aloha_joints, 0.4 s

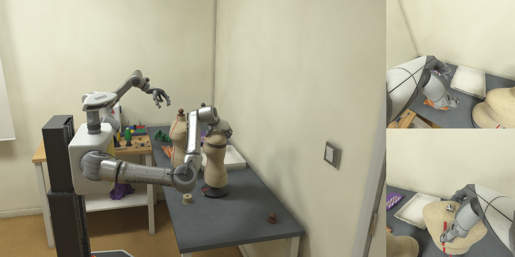R joints 77 28 -34 99 64 -84 78, 673 82 351, -17 58 -80, 98 18 -7, 88, tips 10 -3 134, 25 99 136, 7 104 135, -11 104 131. L joints 144 134 -100 115 -88 86 -116, 405 494 405, 39 -41 -82, -72 -69 1, 59, tips 12 -13 134, 25 -89 136, 7 -88 135, -11 -43 71. Torso joints 595. Base. Camera 362 -1572 985, 10 93 -34, 99 -11 0
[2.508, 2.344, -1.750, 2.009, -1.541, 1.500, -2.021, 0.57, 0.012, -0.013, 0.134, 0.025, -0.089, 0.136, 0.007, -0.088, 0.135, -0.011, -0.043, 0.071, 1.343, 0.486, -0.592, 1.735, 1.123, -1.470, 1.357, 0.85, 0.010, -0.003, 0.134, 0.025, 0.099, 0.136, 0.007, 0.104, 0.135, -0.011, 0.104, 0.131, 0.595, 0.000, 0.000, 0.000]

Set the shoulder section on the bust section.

[2.508, 2.345, -1.750, 2.009, -1.541, 1.500, -2.021, 0.57, 0.012, -0.013, 0.134, 0.025, -0.089, 0.136, 0.007, -0.088, 0.135, -0.011, -0.043, 0.071, 1.304, 0.484, -0.606, 1.759, 1.098, -1.453, 1.358, 0.71, 0.007, 0.021, 0.135, 0.024, 0.088, 0.136, 0.007, 0.096, 0.135, -0.010, 0.100, 0.132, 0.595, 0.000, 0.000, 0.000]
